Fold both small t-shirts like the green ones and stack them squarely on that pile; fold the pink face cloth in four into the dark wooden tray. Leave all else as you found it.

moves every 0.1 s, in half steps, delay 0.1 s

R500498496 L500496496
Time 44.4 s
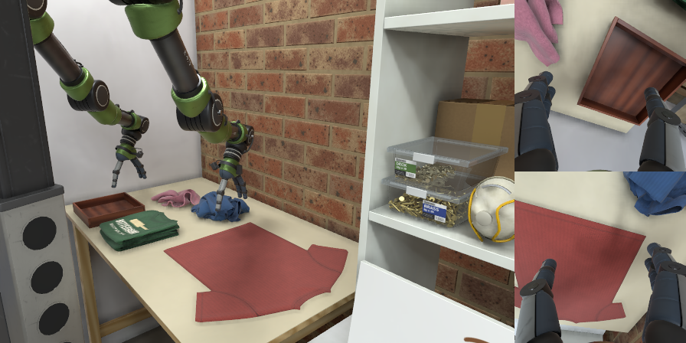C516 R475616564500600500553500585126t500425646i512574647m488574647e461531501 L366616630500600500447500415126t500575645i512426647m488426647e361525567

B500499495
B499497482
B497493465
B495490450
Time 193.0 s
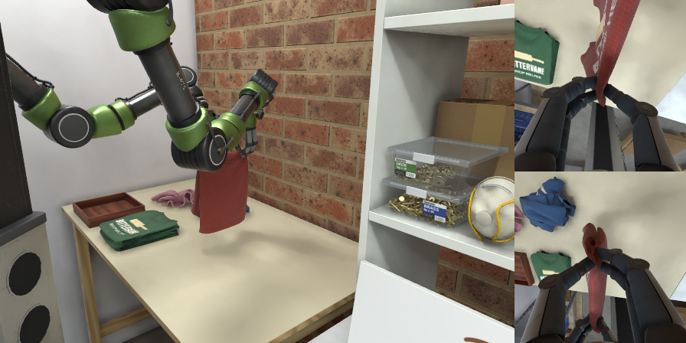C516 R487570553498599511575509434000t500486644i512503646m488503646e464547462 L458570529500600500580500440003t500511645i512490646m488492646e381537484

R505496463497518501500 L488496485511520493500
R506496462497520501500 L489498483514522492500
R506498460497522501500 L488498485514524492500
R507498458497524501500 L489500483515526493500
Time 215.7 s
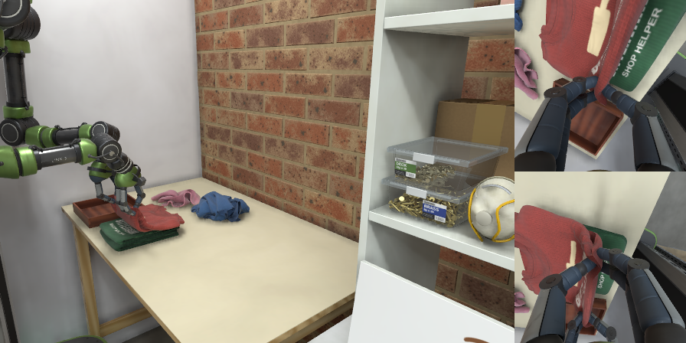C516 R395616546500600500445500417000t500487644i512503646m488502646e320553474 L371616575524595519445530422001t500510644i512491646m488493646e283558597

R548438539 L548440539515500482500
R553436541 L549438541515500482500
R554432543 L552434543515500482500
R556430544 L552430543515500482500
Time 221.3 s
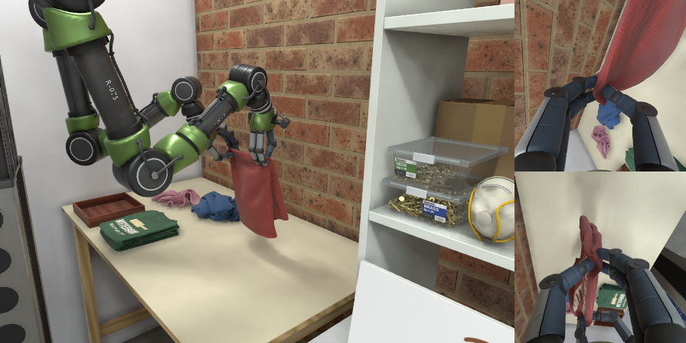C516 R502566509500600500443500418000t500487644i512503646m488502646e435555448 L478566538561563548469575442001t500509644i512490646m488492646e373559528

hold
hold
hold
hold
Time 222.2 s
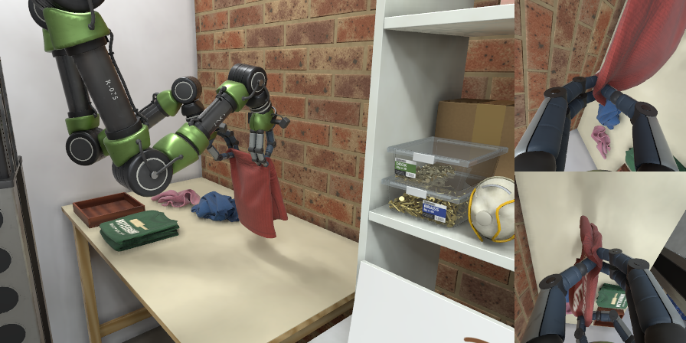C516 R502566509500600500443500418000t500487644i512503646m488502646e435555448 L478566538561563548469575442001t500509644i512490646m488492646e374559528

hold
R511500510 L509500510
R525500520 L522500521
R535500528500498500500 L534502530
R540502532 L539502533
R541506532 L541506532
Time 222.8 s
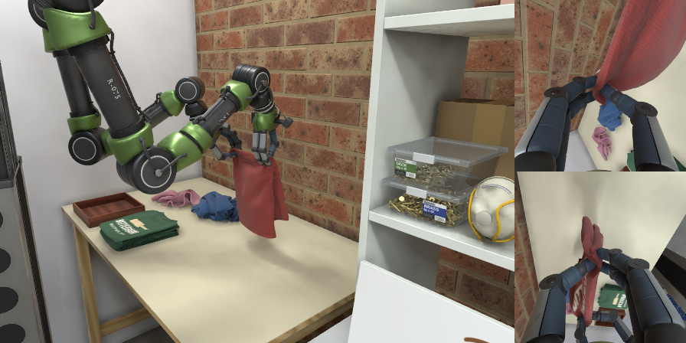C516 R505566512500600500443500418000t500487644i512503646m488502646e438554450 L481567541561563548469575442001t500509644i512490646m488492646e376559529

R541506532 L541506534500500500500
R541508532 L541508534
R541510534501498498500 L541510534
R544512536 L543514535499500502500
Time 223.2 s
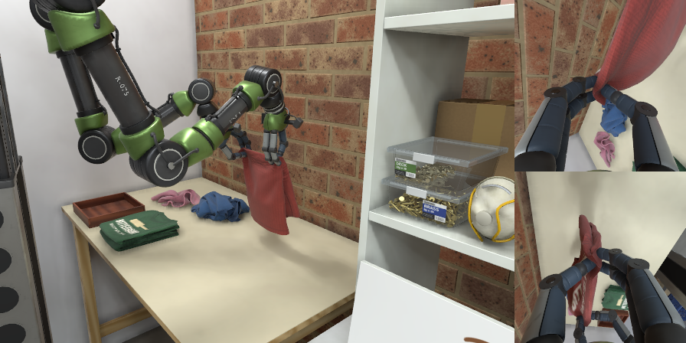C516 R512568517499600500444499417000t500487644i512503646m488502646e443551454 L489568547561563548468575442001t500509644i512490646m488492646e382558529

R546516538 L546516538
R548518539 L549518539
R549522539 L549520541499498502500
R552524543 L551524542497500501500
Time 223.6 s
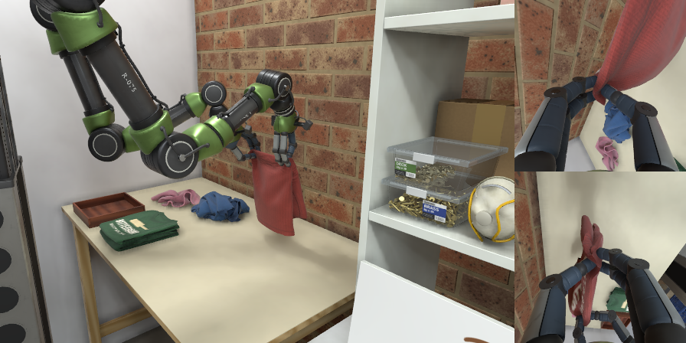C516 R520571524500600499445499417000t500487644i512503646m488502646e449548459 L496571553560564548468575442001t500509644i512490646m488492646e389556531

R554528543 L554530545497500503500
R557538547 L557538547497500503500
R557548547 L559546549496500505500
R548558537 L548556539493500508500
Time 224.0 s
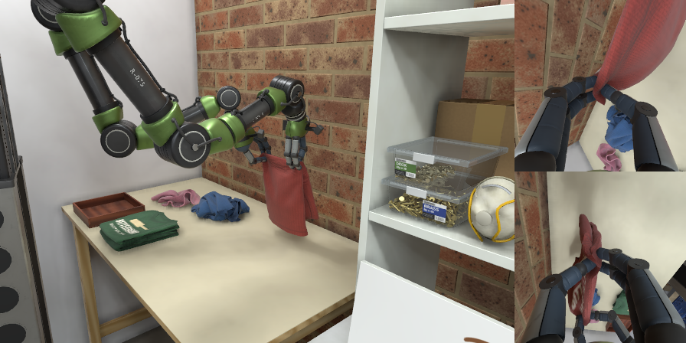C516 R529575531500600499445499417000t500487644i512503646m488502646e455543464 L505576560559565547467573440001t500509644i512490646m488492646e397554533

R530562524 L529562526489500513500
R499568497 L498566499485500518500
R470570476 L472568479481500523500
R451572461 L454570464480500527500
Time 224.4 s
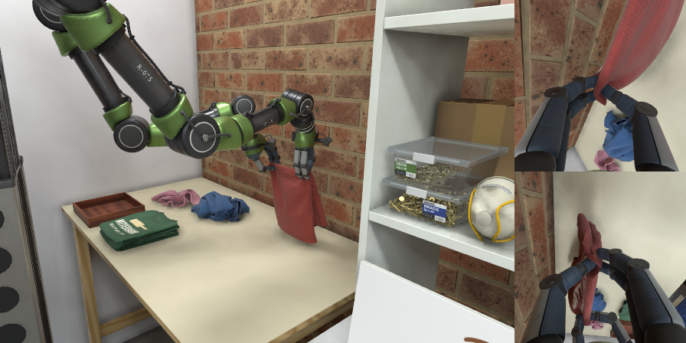C516 R535586536499600499445499417000t500487644i512503646m488502646e459540467 L512586565555571544462568437001t500509644i512490646m488492646e404551536

R444570456 L447568459480500527500
R444570456 L445568458480500527500
R444568456 L445566458480500525500
R444566456 L445564458480500525500
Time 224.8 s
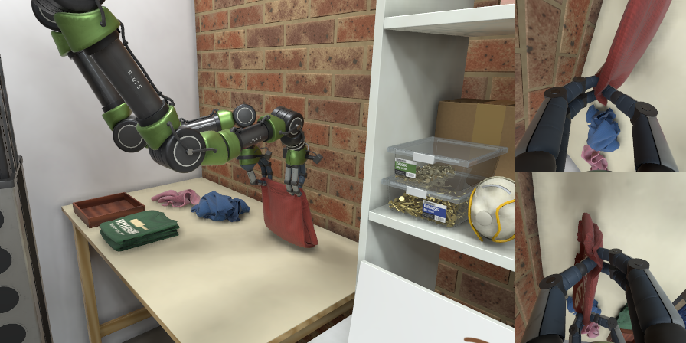C516 R527597529500600500445500417000t500487644i512503646m488502646e450547460 L504598559543583535453554430001t500509644i512490646m488492646e403551536

R444564456 L445562458481502523500
R444562456 L445560458482502521500
R446560457 L445558458484500522500
R446558457 L447556459484500520500
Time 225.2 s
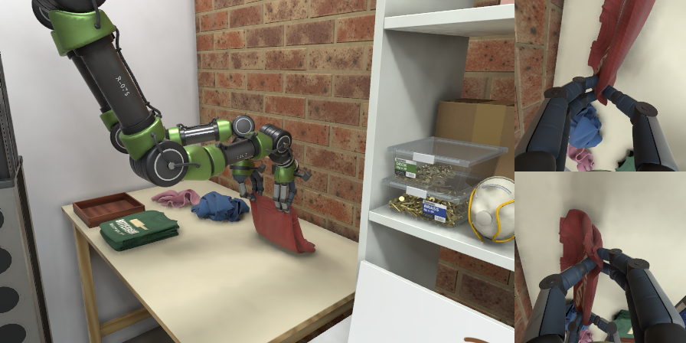C516 R518608523500600500445500417000t500487644i512503646m488502646e442552453 L495608552532591525447539425001t500509644i512490646m488493646e401552535

R448554457 L449554460485500518500
R449552460 L451552461486500516500
R451550461 L452548463488500515500
R452546463 L454546464488500515500
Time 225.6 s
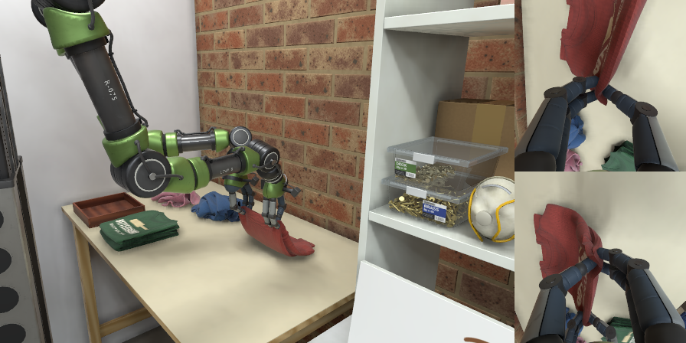C516 R510618516500600500445500417000t500487644i512503646m488502646e433556446 L487618545522596518444527422001t500509644i512490646m488493646e399553535

R456544464 L455544466489500513500
R459544468 L458544470489500513500
R464542472 L463542474491500512500
R468542476 L470542476491500512500
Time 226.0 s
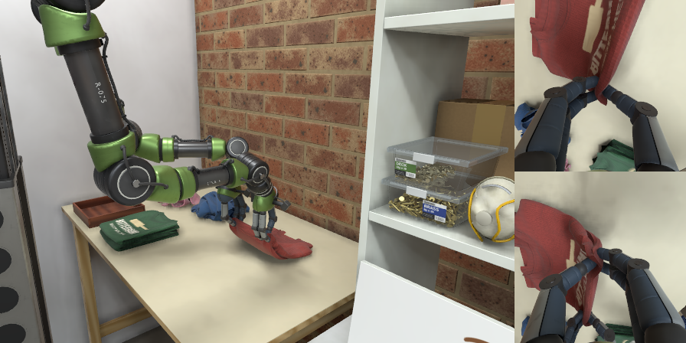C516 R503624511500600500445500417000t500487644i512503646m488502646e427558441 L480625540515598512442519421000t500509644i512491646m488493646e397554534

R472542477 L475540480491500512500
R477542481 L478542484490500511500
R478544484 L480542486490500511500
R483544487 L483544489490500511500
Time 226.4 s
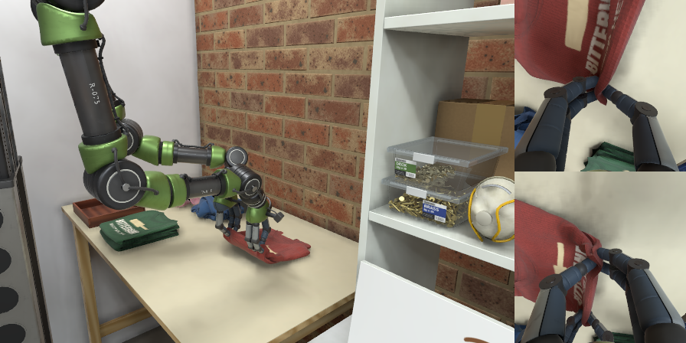C516 R498633506500600500445500417000t500487644i512503646m488502646e423558438 L475633536508599507441510420000t500509644i512491646m488493646e398553534

R484542490 L484540490491500512500
R490530492 L489528494
L493516495
hold
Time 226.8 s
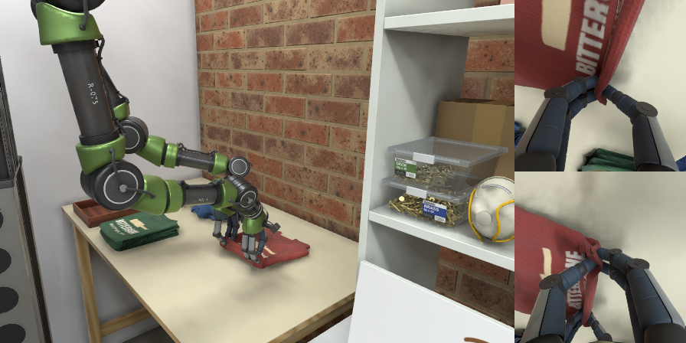C516 R496639505500600500445500417000t500487644i512503646m488502646e422559437 L472639534502600502441502420000t500509644i512491646m488493646e402551535

hold
hold
R498500499
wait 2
R497500497t500526485i500479487m500478487 L496498499t500473484i500521489m500521489
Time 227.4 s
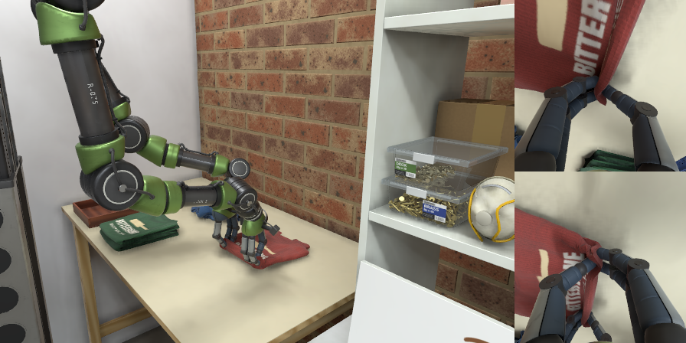C516 R496640504500600500445500417000t500487644i512503646m488502646e422559437 L472640534501600501441502420000t500509644i512491646m488493646e403551535

R496500494t500514493i500493494m500493494 L495500496t500487493i500509495m500508495
R494500493t500496500i500513499m500513499 L493500495t500507500i500492500m500490500
R495498492t500486502i500522501m500523500 L494500493t500517501i500484501m500482501
R495498492t500483503i500523501m500523501 L494498493498500499500t500519502i500482501m500481501
R496498492t500485502m500517501 L494498493t500516502
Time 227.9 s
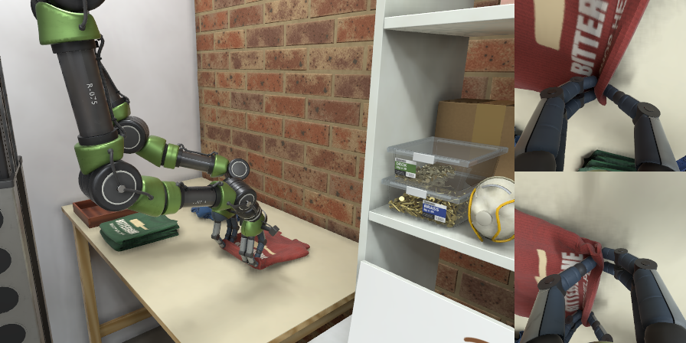C516 R495640504500600500445500417011t500484643i512513645m488512645e422559436 L472640533501600501441502420013t500515644i512485646m488486646e402551535

R496498494t500495501i500506500m500507500 L494498493t500506500i500494500m500494500
R496500494m500501500 L494500493t500501500i500499500m500499500
R494500493t500502500 L494500493t500498500i500501500
R494500493i500499500 L494500493
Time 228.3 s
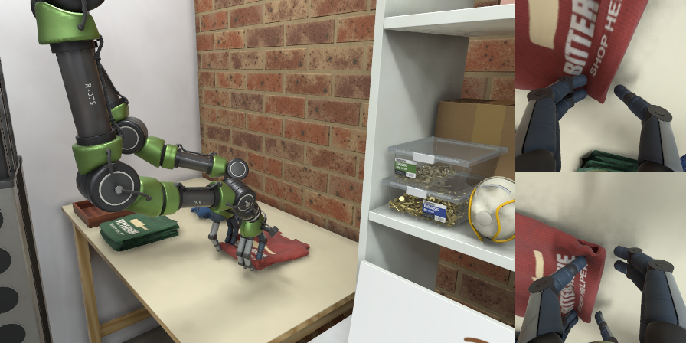C516 R495640502500600500445500417039t500472646i512527647m488527646e421559436 L471640532501600501441501420039t500529645i512473646m488473646e401552534

R494498493i500499500m500499500 L494498493
R494498493
L495498496
L497500497
